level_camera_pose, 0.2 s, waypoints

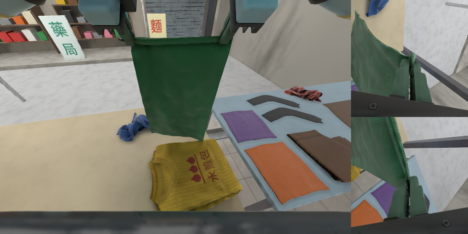R 121 65 345, 0 77 64, 0 -64 77, 4. L -113 68 342, 1 77 64, 0 -64 77, 4. Base. Head 0 45. Camera 1398, 0 71 71, 100 0 0
R530516336500577564500436577004 L472517336501577564500436577004 B500500500 E500500

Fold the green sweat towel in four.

R531516337500576565500435576000 L471517336501577564500436577002 B485512509
